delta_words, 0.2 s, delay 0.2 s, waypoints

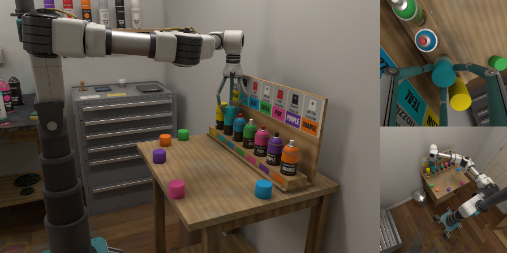R 177 361 1247, 0 100 0, -79 0 61, 46, tips 0 -29 199, 25 16 199, -25 14 199. Base. Camera 1364, 0 33 94, 100 -1 0

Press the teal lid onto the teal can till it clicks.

R right 0 open 6t500497499i502502500m498502500 B500500500
